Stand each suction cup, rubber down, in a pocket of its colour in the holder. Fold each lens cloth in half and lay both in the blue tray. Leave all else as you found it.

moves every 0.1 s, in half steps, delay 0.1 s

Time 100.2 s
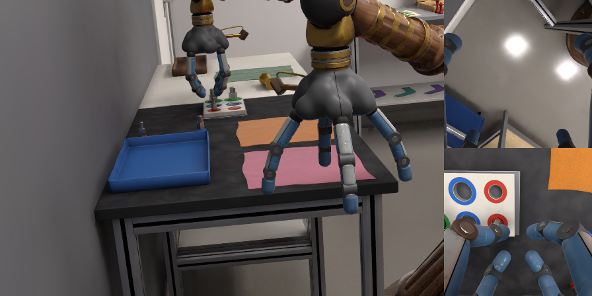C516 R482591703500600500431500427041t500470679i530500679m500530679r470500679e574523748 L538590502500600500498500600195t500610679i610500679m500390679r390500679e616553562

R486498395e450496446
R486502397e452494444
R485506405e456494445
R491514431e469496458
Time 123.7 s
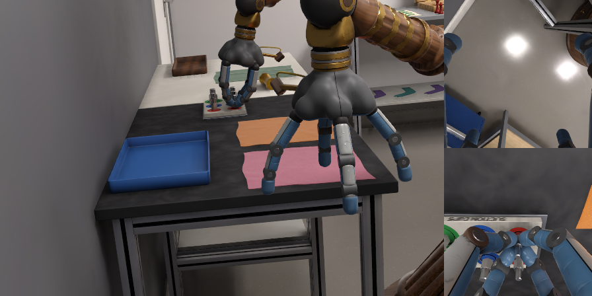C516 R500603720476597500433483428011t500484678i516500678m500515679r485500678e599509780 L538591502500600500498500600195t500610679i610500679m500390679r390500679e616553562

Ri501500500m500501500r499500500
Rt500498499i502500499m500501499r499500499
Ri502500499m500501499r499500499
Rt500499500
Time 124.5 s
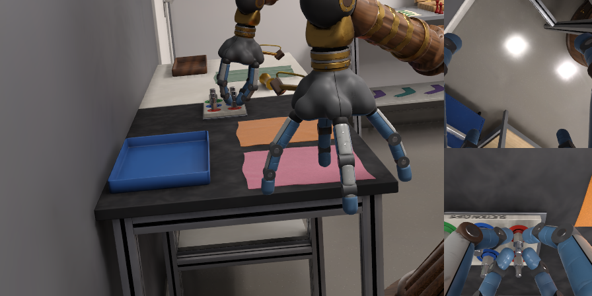C516 R500599720476597500433483428034t500473679i525500679m500526678r474500678e599507781 L538590502500600500498500600195t500610679i610500679m500390679r390500679e616553562

R513444491t500499500
R532452474
R549464455500498494500
R564478443501500488500
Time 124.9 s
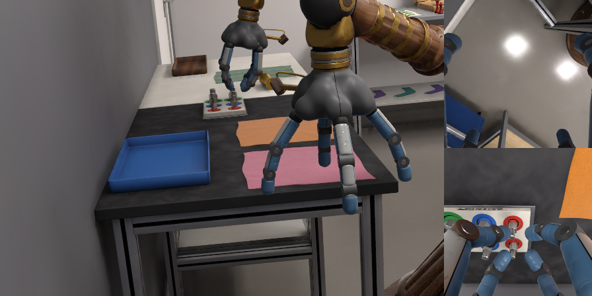C516 R506588714477597500433484427037t500472679i527500679m500528679r472500679e600505783 L538590502500600500498500600195t500610679i610500679m500390679r390500679e616553562

R571486435501500484500e481506489
R573490431501500482500e475508484
R573492433499500480500
R573494435499500480500
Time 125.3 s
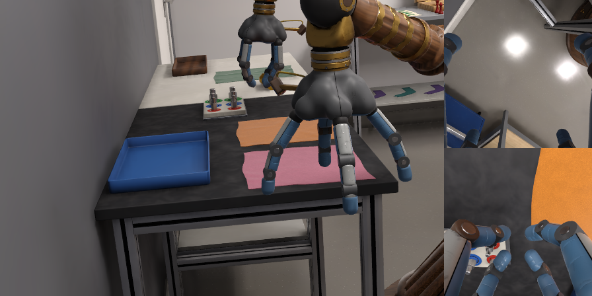C516 R522586700489599500432493427037t500472679i527500679m500528679r472500679e597507780 L538591501500600500498500600195t500610679i610500679m500390679r390500679e616553562

R562494444501500482500
R545494459501500486500
R528496476501500490500
R513498489
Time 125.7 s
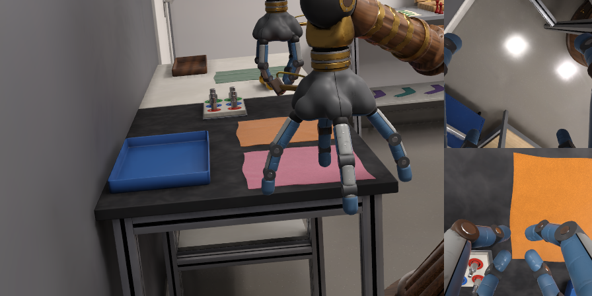C516 R533585691499600501431500428037t500472679i528500679m500528679r472500679e593510776 L538591501500600500498500600195t500610679i610500679m500390679r390500679e616553562

R504500498
hold
hold
Li502500499r498500499
Li512500495r488500495
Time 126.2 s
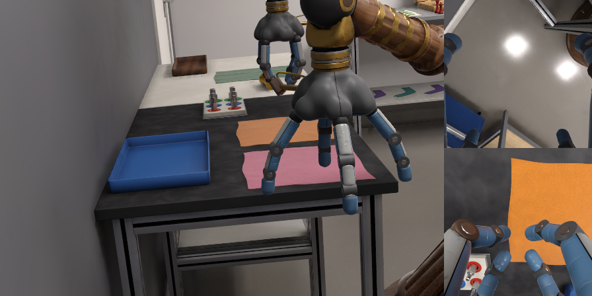C516 R533585691500600501431500428037t500472679i528500679m500528679r472500679e593510776 L538591501500600500498500600195t500610679i610500679m500390679r390500679e616553562

Li521500490r479500490
Li525500486r475500486
Li518500489r482500489
Li514500490r486500490
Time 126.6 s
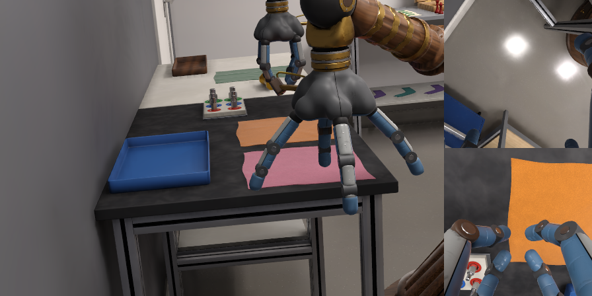C516 R533585691500600501431500427037t500472679i528500679m500528679r472500679e593510776 L538591501500600500498500600195t500610679i635500666m500390679r365500666e616553562

Li510500492r490500492
Li507500494r492500494
hold
Rt500496502i507500502m500504501r494500502
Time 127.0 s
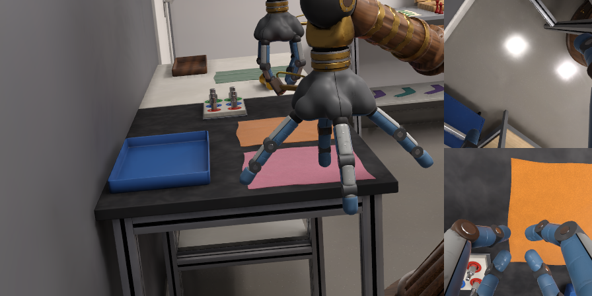C516 R533585691500600501431500427037t500472679i528500679m500528679r472500679e593510776 L538591501500600500498500600195t500610679i645500658m500390679r354500657e616553562

Rt500476507i532500508m500524506r466500508
Rt500453507i577500502m500553506r423500502 Li501500500
Rt500436500i596500485m500566501r405500485
Rt500447495i584500471m500559494r418500471
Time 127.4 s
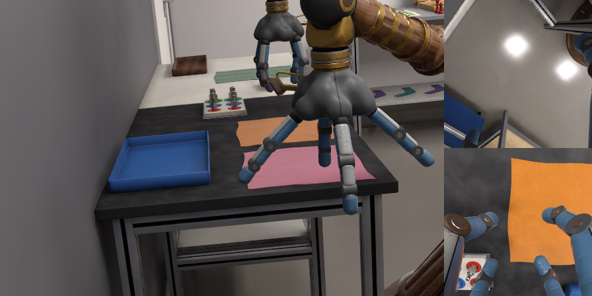C516 R533585691500600501431500427130t500425686i597500684m501575686r403500684e593510776 L538591501500600500498500600195t500610679i646500657m500390679r354500657e616553562

Rt500466493r452500474
Rt500484496
Rt500493498i507500494r493500494
hold
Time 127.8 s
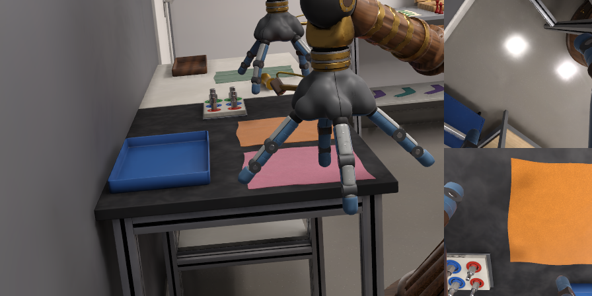C516 R533585691500600501431500427196t500390679i644500659m500609680r355500659e593510776 L538591501500600500498500600195t500610679i646500657m500390679r354500657e616553562

Rt500500499r499500499
Rt500508500m500495500 L502500506500502500500t500494500m500506500
R502500500t500513500m500489500 L503500516500504500500t500489500m500511500
R504502502498504502500t500512500m500489499 L502500530500510502500t500488500m500512500
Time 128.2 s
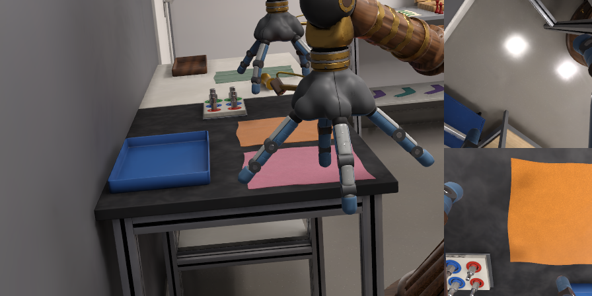C516 R533585691500600501431501427187t500397679i646500658m500604680r354500657e593510776 L538591503500600500500500600187t500603679i646500657m500397679r354500657e616553563

R504502504498508502500t500508499m500490499 L501500544498518502500t500491500m500511500
R504500504500512502500t500505499m500490499 L502500558498524502500t500494500m500511500
R504502504500514504500t500505500m500489500 L501500568498530502500t500495500m500511500
R504504504500514504500t500506500m500488500 L503502570498534504500t500495500m500511500
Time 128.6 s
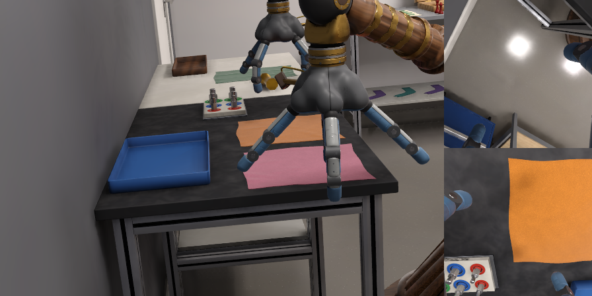C516 R533586692498600500425498434163t500407679i646500658m500590679r354500657e597512776 L537591515499600498518502598162t500593679i646500657m500411679r354500657e623554568

R504504506500516504500t500507500m500488500 L501502572500534504500t500493500m500511500
R506504506498516504500t500508500m500488500 L501502572500534502500t500492500m500511500
R506504506498516504500t500508500m500488500 L501502572498536502500t500492500m500511500
R506504506500516504500t500508500m500488500 L503502570498536504500t500492500m500512500
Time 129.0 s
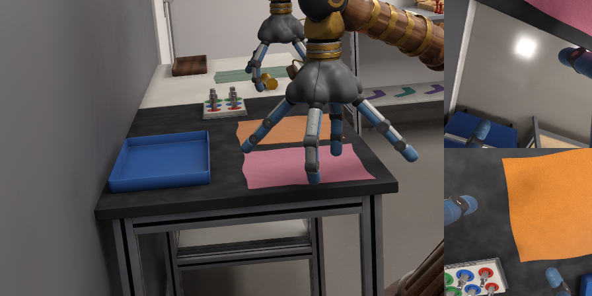C516 R534587693495600499418495443139t500417679i646500658m500575679r354500657e602515776 L537591532496600497544504590140t500583679i646500657m500424679r354500657e631555573

R506506506500516504500t500508500m500488500 L501502570500536504500t500492500m500512500
R505508508500516504500t500508500m500488500 L501504570500536504500t500492500m500512500
R505508508500516504500t500508500m500488500 L501502570500536502500t500492500m500512500
R505508508500516504500t500509500m500488500 L503502570498536502500t500492500m500512500
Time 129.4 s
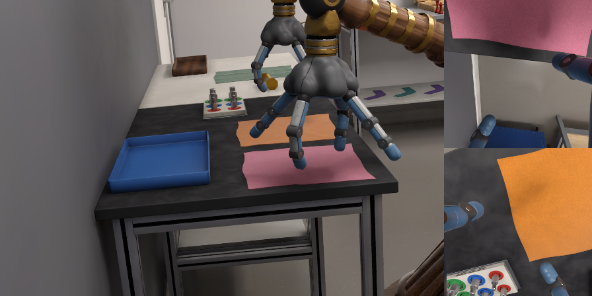C516 R535589695492600499411493454115t500427679i646500658m500561679r354500657e607517775 L537592548493600497567507574115t500573679i646500657m500439679r354500657e637555576

R508508507500516504500t500511500m500488500 L501502572498536504500t500489500m500512500
R508510507498516504500t500512500m500488500 L501502570500536504500t500488500m500513500
R506512504498514504500t500512500m500488500 L501500570500536504500t500488500m500513500
R506514502500514504500t500512500m500488500 L503502570500536504500t500487500m500513500
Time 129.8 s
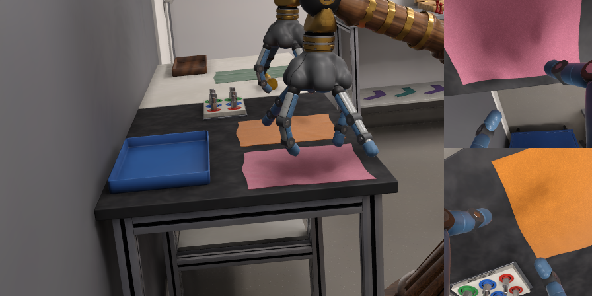C516 R536592697490599499407490466086t500441679i646500658m500547679r354500657e613520775 L537592564489599498585510551086t500559679i646500657m500454679r354500657e643555577

R506516498500516504500t500512500m500488500 L501502570498536504500t500487500m500513500
R506516496500516504500t500512500m500488500 L501502570498532502500t500487500m500513500
R505514492500514504500t500512500m500489500 L501502570500530502500t500487499m500506499
R503512490500510502500t500512500m500494500 L501502570500524502500t500487499m500506499
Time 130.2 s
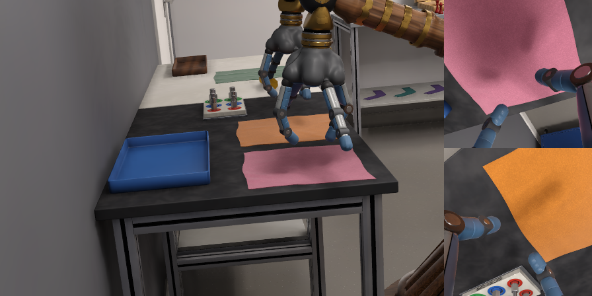C516 R536595697487599500404487477057t500457679i646500658m500533679r354500657e617523772 L537593580487599499595513528055t500543679i646500657m500468679r354500657e645555578

R503512488500508502500t500512500m500496500 L503502570500516502500t500487500
R503510488t500506500m500498499 L501502570502510502500t500499500m500504499r501500501
R503508490t500502499i498500502m500493498r502500502 L501502570502506500500t500492496i497500503m500517493r503500503
R503508490t500502500i501500500m499500500r500501500 L501502570t500496500i499500500m500501500r501500500
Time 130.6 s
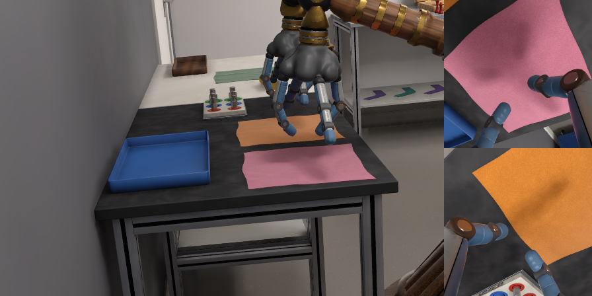C516 R536598695486599500403486481042t500467679i645500658m500528678r354500658e618525770 L536594597486599500597513519039t500533678i646500658m500475677r354500658e644555578

R501506488t500501500m500499500r500501500 L501502570t500492498i499500501m500507497r501500501
R501506488t500505498i497500502m500495497r502500502 L501504568t500503502i502500498m500492504r498500498
R503506490t500501500i499500500m500502500r499499499 L503506570t500501501m500497502
R503504492t500501500i502500498m500499500r500499500 L501508570m500494503
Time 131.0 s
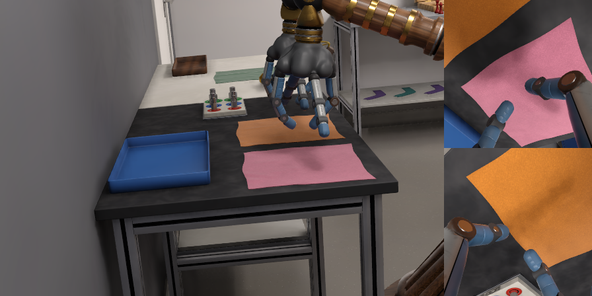C516 R536600693486599500403486480035t500470677i640500662m500524677r355500659e617526769 L536595613487599499597513519036t500530678i645500659m500474678r355500659e639555578

R503504492t500503499i503500498m500496498r502500502 L501510568i502500498r498500498
R503504492t500508497i499500501m500488495r508500506 L501514568
R503502492t500508496i494500505m500489494 L501516568
R503502492t500505498i491500507m500493497r508500506 L503516562m500499500
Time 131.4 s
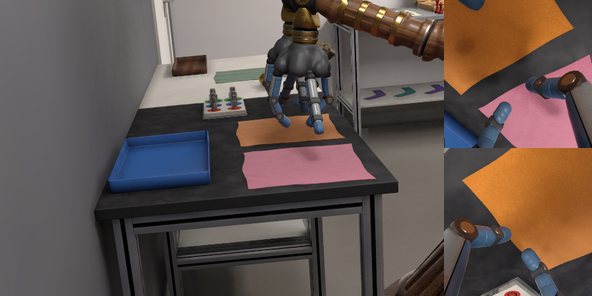C516 R536601691486599500403486480021t500476675i640500663m500517673r362500664e616527768 L536598629487599499597513519037t500529679i644500660m500472679r356500660e633555579

R502502494t500495503i506500495m500512505r492500494 L502516556
R502502496i506500495 L503514544
R500502496t500495503i508500494m500512505 L502508532
Ri505500496 L503504518
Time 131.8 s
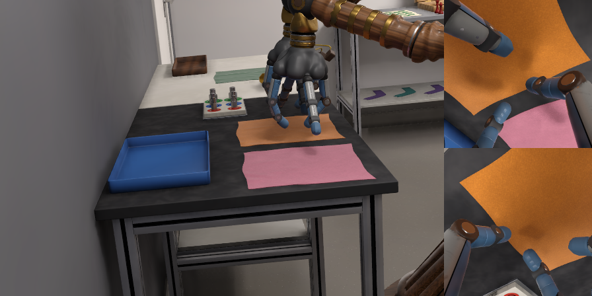C516 R536602691486599500403486480036t500472678i643500661m500527678r355500659e616527767 L536601639487599499597513519038t500529679i644500660m500471679r356500660e628555580

hold
hold
L502500498
R502498498
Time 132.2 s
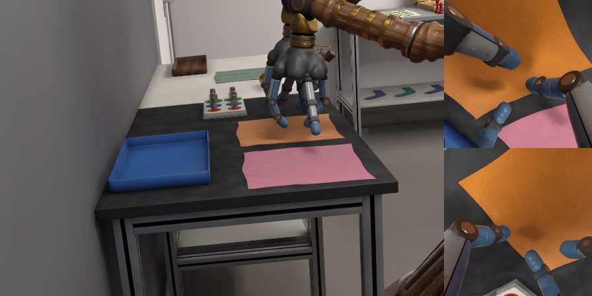C516 R536602690486599500403486480038t500471679i646500658m500529678r355500659e616527767 L536602640486599500597513519038t500529679i644500660m500471679r356500660e628555581

hold
hold
R502498496 L502498496
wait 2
L502498498
hold
R502500498 L502500498
R502506496 L502506498
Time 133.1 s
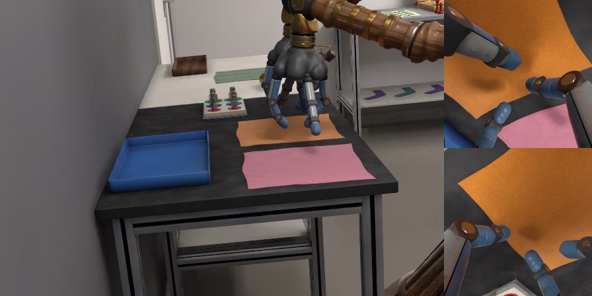C516 R536602690486599500403486480038t500471679i646500658m500529678r355500659e616528767 L536602640486599500597513519038t500529679i644500660m500471679r356500660e629555580

R502514496 L502514496
R502520498 L502522496
R502524498 L502524498
R502520498 L502518498
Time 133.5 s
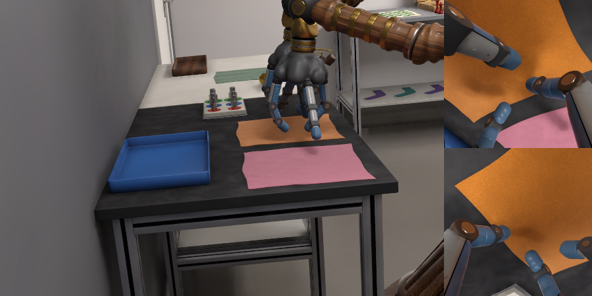C516 R536606690486599500403486480038t500471679i646500658m500529678r355500659e616528766 L536606640487599500597513519038t500529679i644500660m500471679r356500660e630555580

R502512498 L502512498
L502506498
Rt500499501
hold
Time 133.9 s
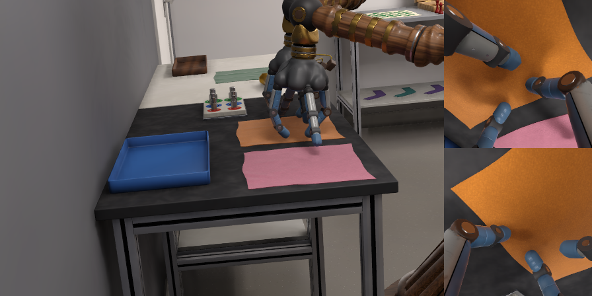C516 R537608690486599501403486480037t500472678i646500658m500529678r355500659e616528766 L537608640487599500597513519037t500528678i644500660m500471679r356500660e630555580

Lt500501501
L500500498
Rt500498501 L498500498
R498502498 L496502498
R490502497t500498502 L490502497
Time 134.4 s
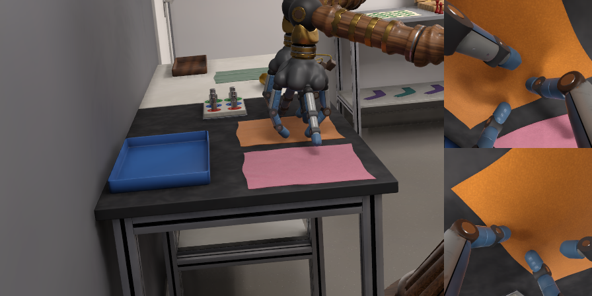C516 R537608690486599501403487480037t500472678i646500658m500529678r355500659e616528766 L536608640487599500597513519038t500529679i644500660m500471679r356500660e629555580

R482502497t500498502 L484502499
R478504498 L478502498
R476506500 L476502498
R474508500t500504498 L476502498t500499500
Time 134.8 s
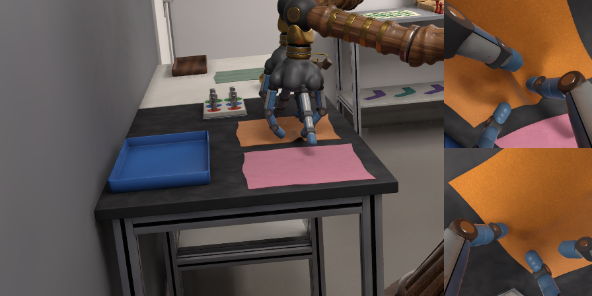C516 R533607690488599501403488480043t500467681i646500658m500529678r355500659e613529764 L533608640487599500597513519039t500530679i644500660m500471679r356500660e625554581

R476508500t500505498 L478502498
R476508500t500507498 L478502496
R476506500500500504500 L480502497
R482508501500500496500t500506498 L486504497500500494500t500499500
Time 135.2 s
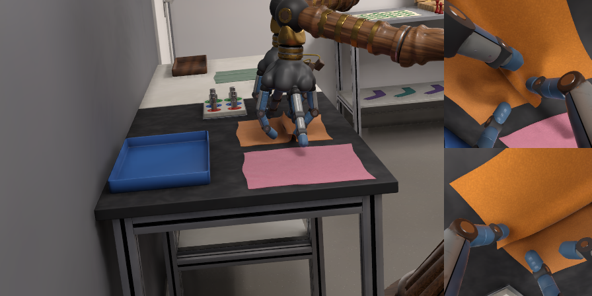C516 R529608690488599501403488480038t500471679i646500658m500529679r355500659e610530763 L528608640487599500597512519038t500529679i644500660m500471679r356500660e621554581

R490510499499502488500t500503499 L492508497501500486500
R496506498499500490500 L494506498501498488500
Rt500500501m500498500 L498504498t500497500i502500498m500503500r498500498
Rt500499500m500496500 Lt500495500m500505500
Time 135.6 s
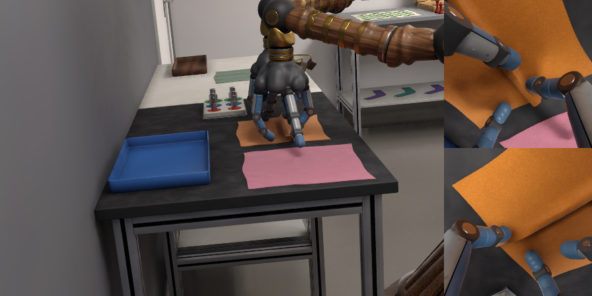C516 R527608690496600500402496480037t500472679i646500658m500528679r355500659e606530760 L527608640496600500598504519038t500529679i644500660m500472679r356500660e616553582

Rt500499500m500496500 Lt500494500m500505500
Rm500495500 Lt500494500i503500497m500505500r497500497
Rm500495500 Lt500493499m500505500
Rt500498501m500495500 Lt500493499m500506500
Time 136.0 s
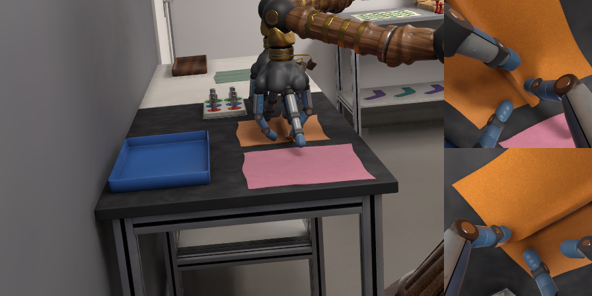C516 R528608690495600500402496480031t500472678i646500658m500523679r355500659e606530761 L528608640496600500598504519027t500524680i642500661m500478679r358500661e616553582

Rm500495500 Lt500493499m500506500
Rm500495500 Lt500494499m500506499
Rm500495500 Lt500493499m500506499
Rm500495500 Lt500494500m500506500
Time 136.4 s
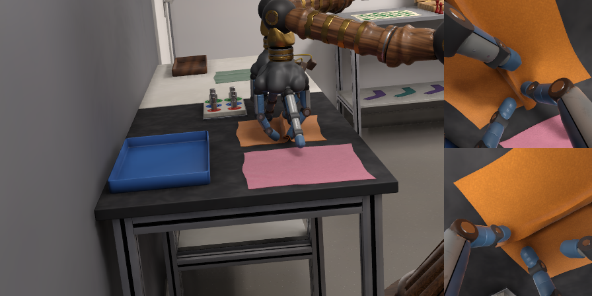C516 R527608690495600500402496480026t500472678i646500658m500517679r355500659e606530761 L528608640496600500598504519013t500517679i642500661m500485679r358500661e616553582

Rm500495500 Lt500494500m500505500
Rm500494500 Lt500494499m500505500
Rm500494500 Lt500492499m500506500
Rm500494499 Lt500493499m500506500
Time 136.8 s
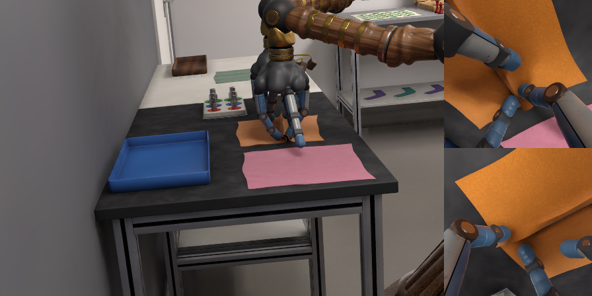C516 R527608690495600500402495480022t500471678i646500658m500512680r355500659e606530761 L528608640496600501598504519003t500512680i642500661m500489680r358500661e616553582

R502504498m500492500 Lt500493499m500508501
Rt500502499i499500500m500494496r499500499 Lt500495498m500509499
Rt500507498i496500503m500488493r502500501 Lt500490495i503500498m500511495r498500498
Rt500512496i492500506m500484489r506500505 Lt500485492i499500501m500517491r501500501
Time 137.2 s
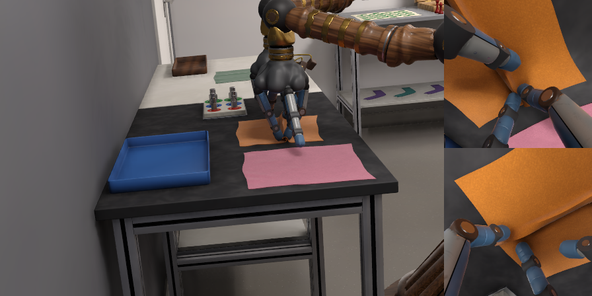C516 R527608690495600500402495480012t500473678i644500659m500504677r357500660e606530761 L527608640495600501598505519000t500512682i643500661m500494682r358500661e616553582

Rt500510496i492500506r508500507 Lt500482491i494500505m500520489r505500504
Ri492500506r507500505 Li492500506r507500506
Ri492500506r506500504 Lt500482490i491500507r508500506
Ri492500505r505500503 Li493500505r507500505
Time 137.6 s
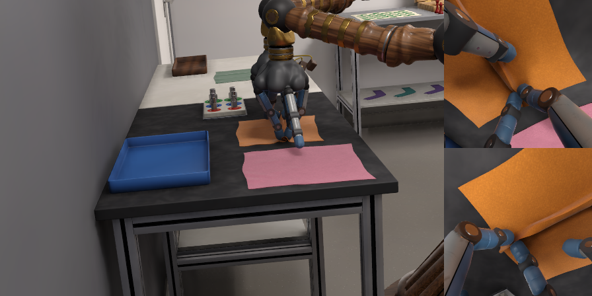C516 R527609690495600500402495480000t500479676i635500666m500498673r368500669e607530760 L527608640495600500598504519000t500512682i635500666m500495681r365500667e616553582

Ri492500505r507500504 Li492500505r505500503
Ri492500505r507500504 Li494500504
Ri492500504r508500504 Li494500504r499500499
Ri492500504r507500504 Li494500503
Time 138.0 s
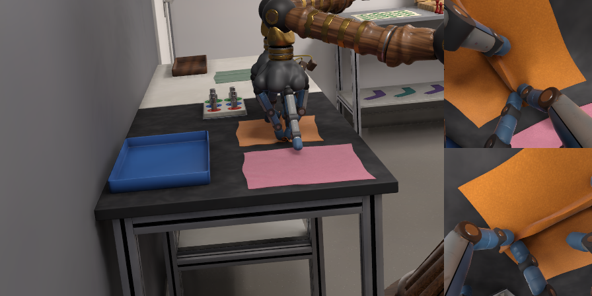C516 R527609690495600500402495480000t500479676i625500672m500498673r376500673e607530761 L527608640495600501598504519000t500512682i628500672m500495681r376500674e616553582

Ri493500504r506500503 Li497500502
Rr506500503 Li498500501
Ri495500503r503500501 Li497500501
Rr503500501 Li499500501
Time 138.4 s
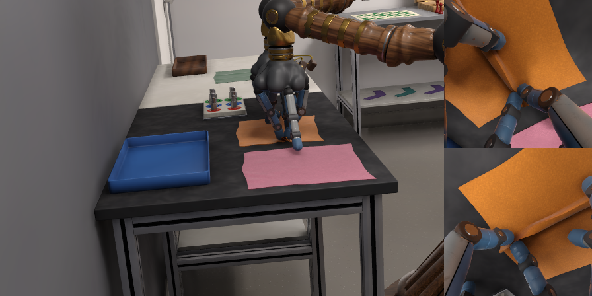C516 R527609690495600500402495480000t500479676i618500676m500498673r383500676e607530761 L527608640495600501598504519000t500512682i623500674m500495681r376500674e616553582

Li498500501
hold
Li501500499
Li500500499
Li499500500
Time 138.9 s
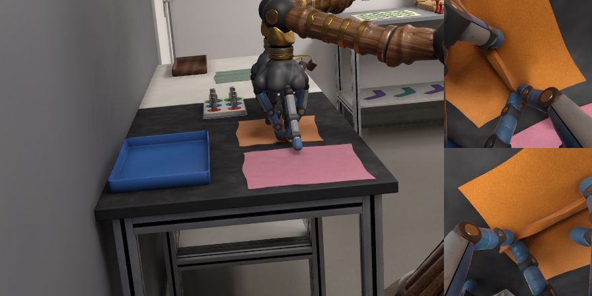C516 R527609690495600500402495480000t500479676i616500677m500498673r384500677e607530761 L527608640495600501598504519000t500512682i621500675m500495681r376500674e616553582

Li497500501
Li495500502
hold
hold
Li498500501
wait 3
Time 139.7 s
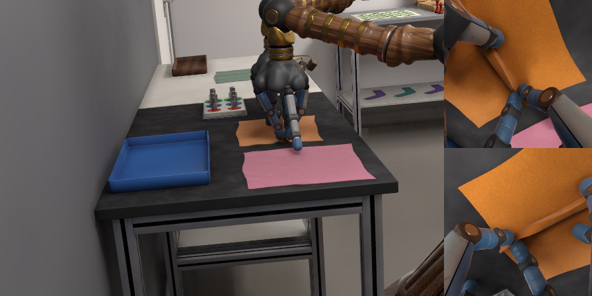C516 R527609690495600500402495480000t500479676i616500677m500498673r384500677e607530761 L527608640495600501598504519000t500512682i615500677m500495681r376500674e616553582

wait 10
R500494496 L500502498
R500486494 L500496500
R502476496 L502484500
R504468498 L502470498
R504458498 L502456498t500484491m500517491
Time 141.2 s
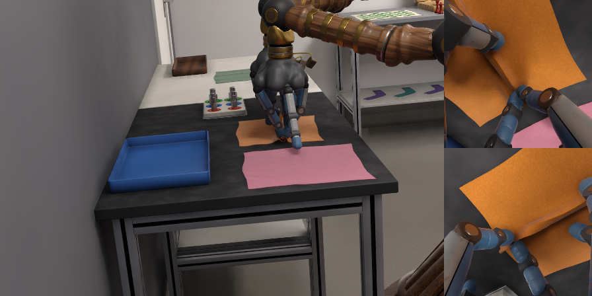C516 R527605689495600500402495480000t500479676i616500677m500498673r384500677e606530761 L527606640495600500598505519000t500510681i615500677m500498680r376500674e615553582

R502446496 L502444498t500483491
R500430498 L502430498
R500424498 L500424498
R502446498 L500446498t500496498i513500493m500498498r488500492
